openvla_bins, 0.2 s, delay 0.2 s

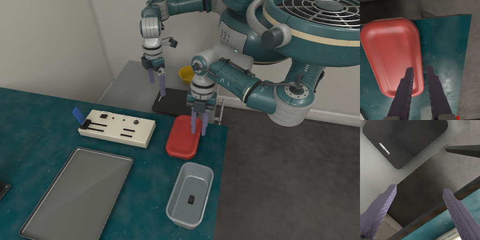R -86 -128 854, 2 67 74, 52 63 -58, 80. L 59 33 716, -2 78 62, 97 17 -17, 21. Camera 600, -2 -67 -74

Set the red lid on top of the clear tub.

128 128 128 128 128 128 255 128 131 131 128 128 128 79
